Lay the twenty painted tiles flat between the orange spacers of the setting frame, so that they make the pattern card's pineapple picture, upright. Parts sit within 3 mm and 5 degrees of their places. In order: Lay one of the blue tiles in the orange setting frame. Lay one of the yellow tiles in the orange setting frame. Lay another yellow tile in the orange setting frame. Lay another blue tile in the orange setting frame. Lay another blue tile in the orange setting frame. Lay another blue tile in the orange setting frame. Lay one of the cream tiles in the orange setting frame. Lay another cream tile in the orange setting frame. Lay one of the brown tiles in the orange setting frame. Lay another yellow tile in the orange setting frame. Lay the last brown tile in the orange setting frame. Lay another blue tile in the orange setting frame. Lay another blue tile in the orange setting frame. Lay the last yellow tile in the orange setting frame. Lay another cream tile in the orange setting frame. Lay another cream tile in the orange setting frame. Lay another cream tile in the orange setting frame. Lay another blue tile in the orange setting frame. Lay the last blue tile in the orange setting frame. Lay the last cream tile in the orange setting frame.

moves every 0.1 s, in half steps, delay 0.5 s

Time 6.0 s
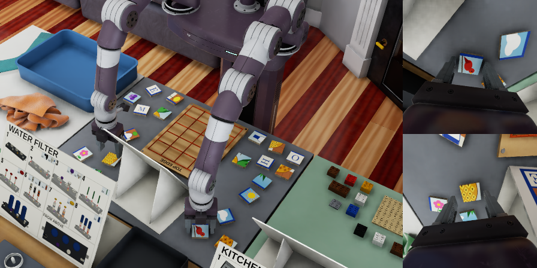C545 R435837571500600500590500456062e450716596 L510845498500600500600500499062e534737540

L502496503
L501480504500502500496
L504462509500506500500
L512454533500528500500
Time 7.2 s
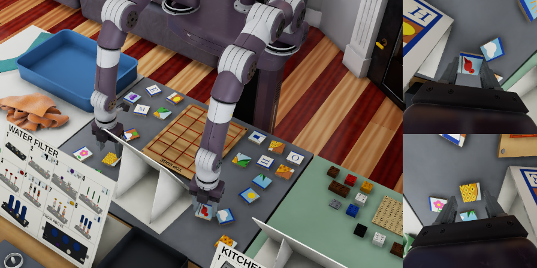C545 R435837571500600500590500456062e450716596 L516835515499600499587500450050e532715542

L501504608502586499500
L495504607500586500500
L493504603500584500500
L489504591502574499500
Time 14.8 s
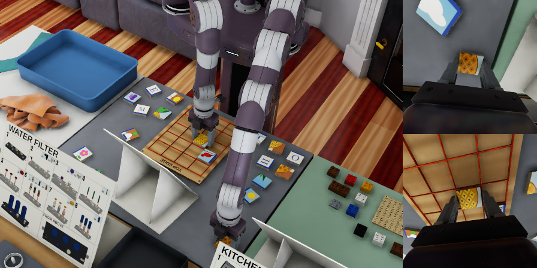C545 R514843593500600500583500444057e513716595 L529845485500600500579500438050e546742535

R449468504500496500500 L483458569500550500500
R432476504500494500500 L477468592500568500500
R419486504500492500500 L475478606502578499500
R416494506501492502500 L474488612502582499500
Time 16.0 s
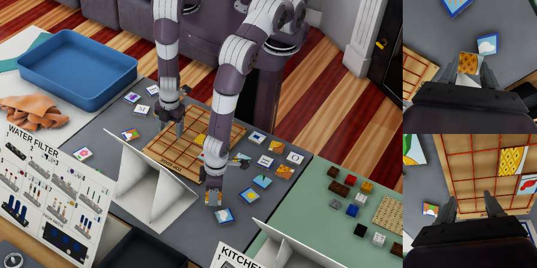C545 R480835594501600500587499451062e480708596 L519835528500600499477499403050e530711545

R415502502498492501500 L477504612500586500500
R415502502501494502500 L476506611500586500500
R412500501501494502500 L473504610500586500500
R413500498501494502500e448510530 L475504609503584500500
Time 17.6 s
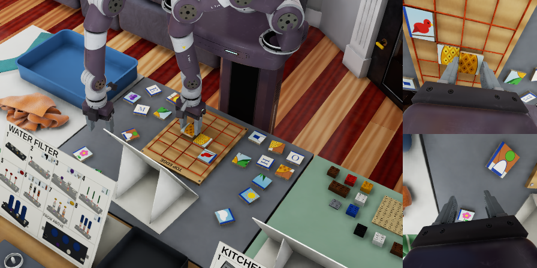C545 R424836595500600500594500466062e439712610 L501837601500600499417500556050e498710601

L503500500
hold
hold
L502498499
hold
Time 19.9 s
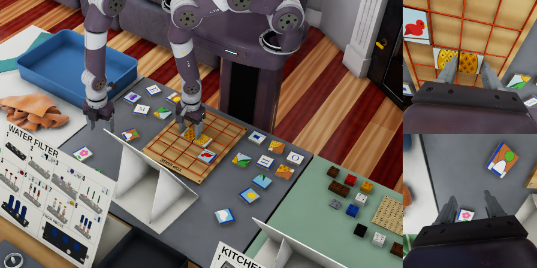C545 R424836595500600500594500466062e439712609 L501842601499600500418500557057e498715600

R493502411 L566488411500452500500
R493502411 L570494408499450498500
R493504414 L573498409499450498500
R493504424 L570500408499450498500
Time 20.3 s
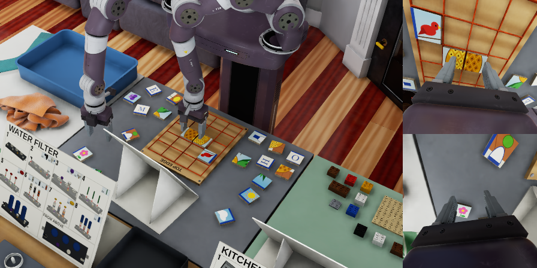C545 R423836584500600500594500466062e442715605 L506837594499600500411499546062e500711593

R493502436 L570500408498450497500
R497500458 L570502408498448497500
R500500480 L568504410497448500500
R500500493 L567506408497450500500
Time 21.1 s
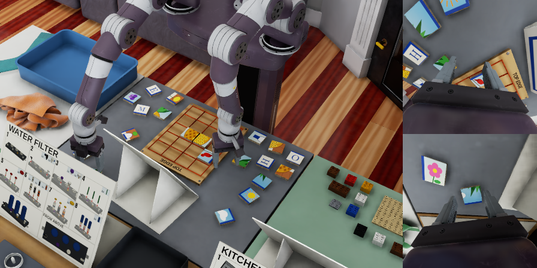C545 R421838554500600501594500466062e449732596 L535836554499600501404500473062e532710547

L517498478497486500500
L504498492
hold
L500498500
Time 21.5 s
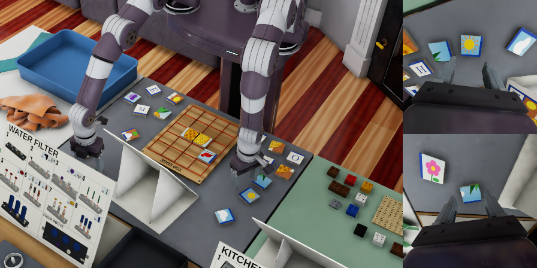C545 R421838554500600500594500466062e449732596 L548837536500600501418500443062e549711537

L500498500
hold
hold
hold
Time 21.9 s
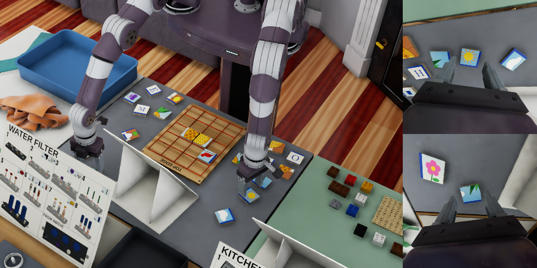C545 R421838554500600500594500466062e449732596 L550837533500600500421500438062e552711536

hold
R500498503 L500498503
hold
R500498503 L500498503
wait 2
L501518502
L501536502
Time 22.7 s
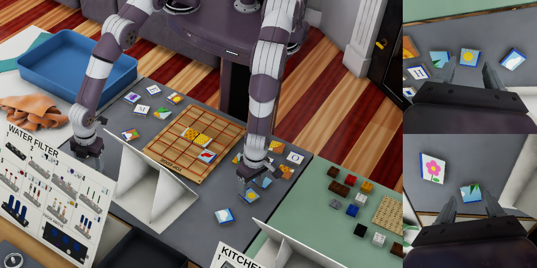C545 R420838554500600500594500466062e449732596 L550837533500600500421500438062e552711536

L501536502
L501528502500498500500
L500516503
L500506503500500500500
hold
L501498502500500500484
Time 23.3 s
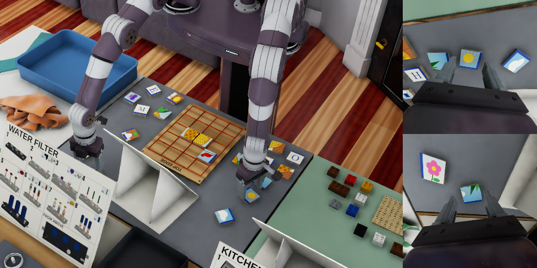C545 R420838554500600500594500466062e448732596 L550842533500600500421500438062e551717536

hold
hold
hold
L498496501
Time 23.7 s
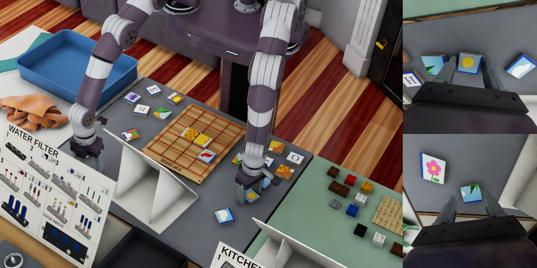C545 R420838554500600500594500466062e448732596 L550846533500600500422500438062e551719536

L498480501
L496464505500494500500
L478456518500470500500
L460456531500446500500
L444466542500430500500
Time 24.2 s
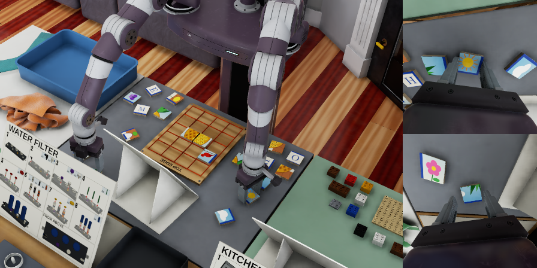C545 R420838554500600500594500466062e448732596 L550846533500600500422500438050e551719536

L435480547500420500500
L432490549500412500500
L433498550501412502500
R501498502 L433502550501412502500
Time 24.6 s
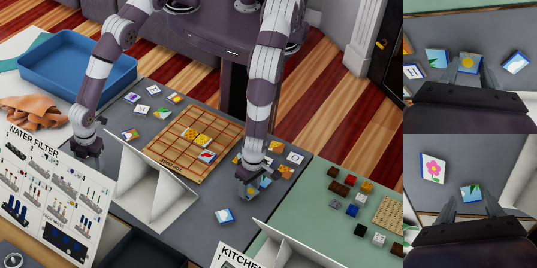C545 R420838554500600500594500466062e448732596 L547838535500600500432500426050e546710538

L433502550501410502500
L434504549500412500500
L436506548500414500500
Re499504498 L441506542501422502500e450510543
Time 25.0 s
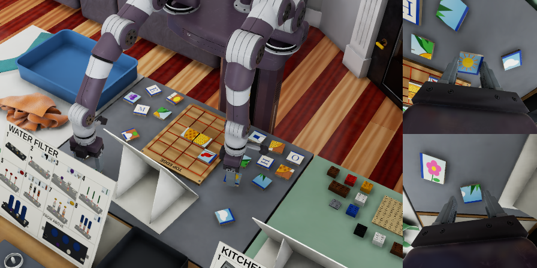C545 R420838554500600500594500466062e448732596 L533834545501600499487499401050e531708547

L451504535501436502500
L467502523501458502500
L484500512500478503500
hold
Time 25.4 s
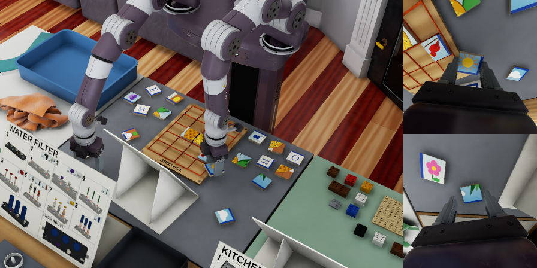C545 R420838554500600500594500466062e448732596 L518835556501600499551499414050e517709559

L501498502500498500500
hold
hold
hold
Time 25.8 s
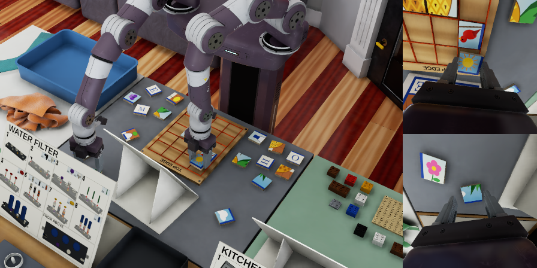C545 R420838554500600500594500466062e448732596 L508836562500600500581500442050e511710564

hold
hold
hold
hold
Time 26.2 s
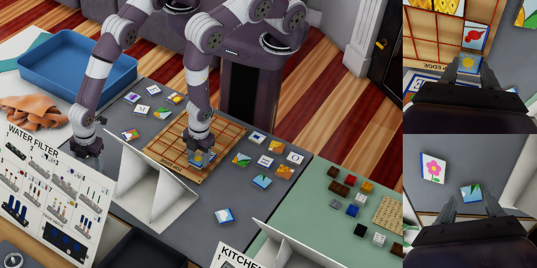C545 R420838554500600500594500466062e448732596 L508836562500600500582500443050e511710564

L503500500
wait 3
R503514498 L503512500
R505530494 L503524498
R505532494 L503526498
R504526495 L503520500
R503514500 L501510502
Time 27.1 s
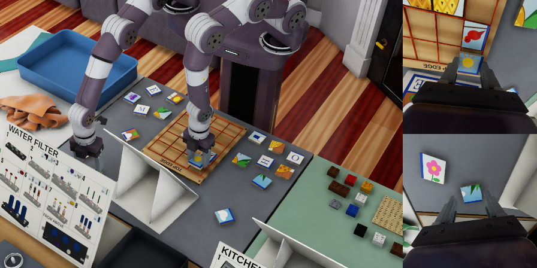C545 R420838554500600500594500466062e448732596 L508837562500600500582500443050e511710564

R503506500 L501504502
hold
R501498502500502500484 L503500500500500500510
L503500500500500500507
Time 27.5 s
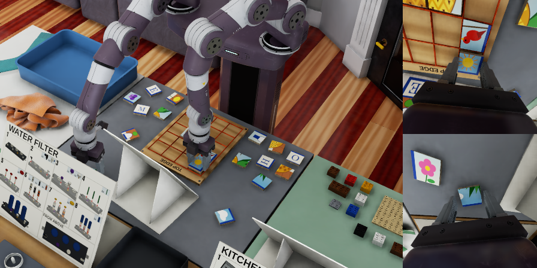C545 R421844553500600500594500466062e450742597 L509841562500600500582500443050e511715564

hold
hold
R504494502 L501496502
R505480504 L502486499500498500500
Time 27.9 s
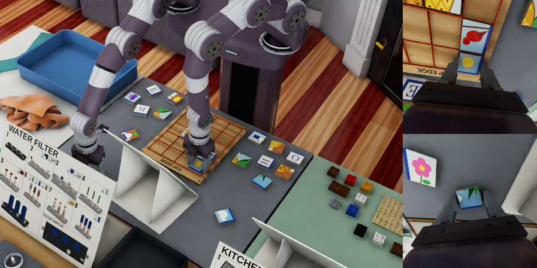C545 R421845553500600500594500466062e450743597 L508843562500600500582500443050e511716564

R507464510 L504476495500496500505
R524456534500502500500 L513472476500486500500
R547456562500506500500 L523472454500474500500
R568464582502510499500 L530480435500464500500
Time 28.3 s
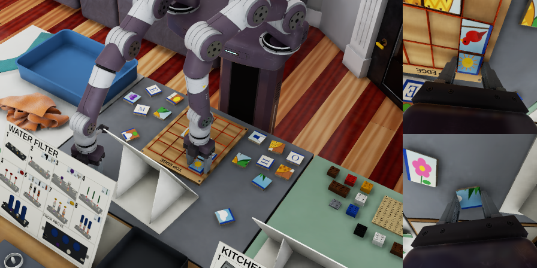C545 R421845553500600500594500465050e450743597 L509843562500600500582500443057e511716564

R586476589503512498500 L533488425500460500500
R599488580502512499500 L535494421500458500500e559502463
R609496567502512499500 L536498420500456500500e562510466
R619500546502512499500 L536500420498456501500
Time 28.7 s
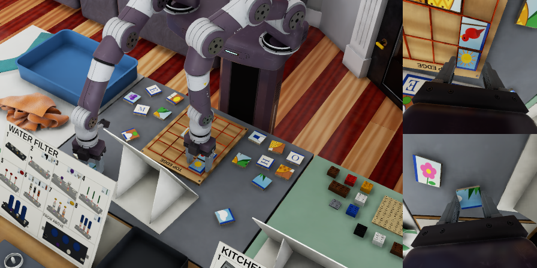C545 R423840556500600499594500465050e449731596 L510839559500600500585500448062e513712562

R622502523500512497500 L533502420497456500500
R625506507500512497500 L533506420499456498500
R624506498502512499500e597506475 L535506421499458498500
R612506491500510500500 L530504429498462501500
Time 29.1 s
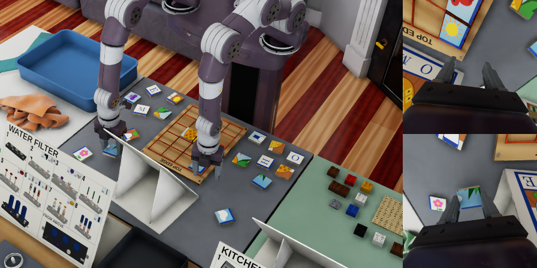C545 R443835575499600499590500456050e457711596 L517836541500600501598500478062e527711550

R593504493500508500500 L525502443498468501500
R559500493500506500500 L516500464499480498500
R530500493 L507500483499490498500
Re512506516
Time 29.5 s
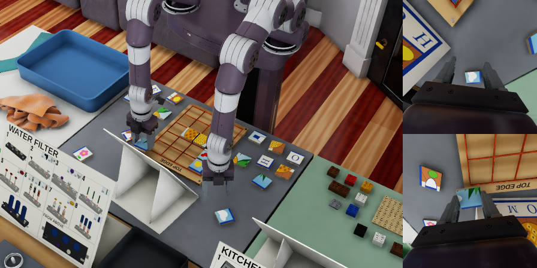C545 R466835579500600499586500449050e470710592 L524837526500600501600500507062e534713544

R503498500
Re502502516
Re500504514
Re500504514
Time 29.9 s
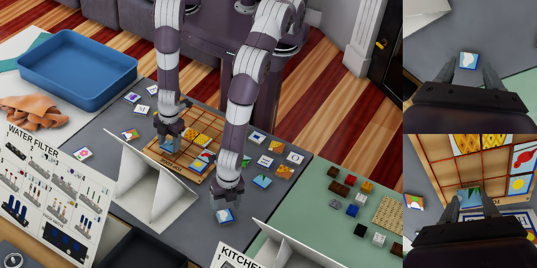C545 R486836578500600500583500444050e487711588 L530838513500600501595500531062e541717538

Re500504514
Re499504513
Re499504513 L497496502
Re501504512
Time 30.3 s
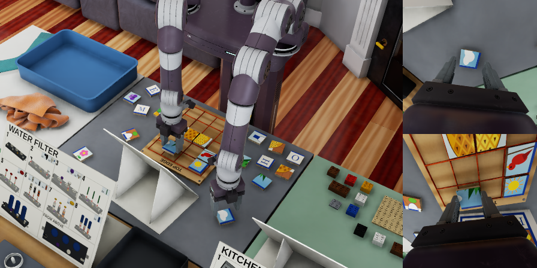C545 R487836578500600500583500444050e487710588 L529838512500600500595500532062e541717538

Re501504512 L500498503
Re501504512
Re501504512
hold
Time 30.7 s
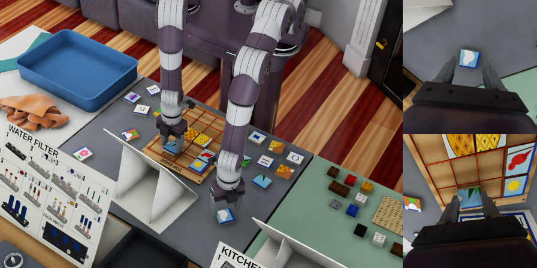C545 R487836578500600500583500444050e487711588 L529838512500600500595500532062e541717538

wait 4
R498512501 L500516500
R497526500 L502532499
R499526498 L502534499
R499518498 L502526499
R500510503500502500500 L501514502
R500504503 L500504503
